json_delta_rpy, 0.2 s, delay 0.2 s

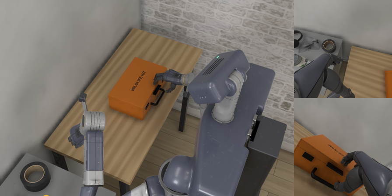R 407 -432 924, 48 0 -88, 88 0 48, 59, tips 15 9 125, 24 84 125, 6 84 126, -10 40 66, -22 39 60. L 498 82 1139, -3 -59 -81, -76 -52 40, 96, tips 15 12 123, 21 -106 124, 4 -106 125, -13 -107 122, -28 -104 102. Base. Camera -43 728 2324, 27 -58 -77, -90 -43 1

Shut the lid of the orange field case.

{"right": {"position": {"x": -19.7, "y": 0.3, "z": 37.5}, "rotation": {"roll": 0.1, "pitch": -1.3, "yaw": 0.0}, "index": {"index_x": -0.1, "index_y": 1.5, "index_z": 0.0}, "middle": {"middle_x": 0.2, "middle_y": 1.0, "middle_z": 0.1}}, "left": {"position": {"x": -0.7, "y": 0.1, "z": 0.3}}}
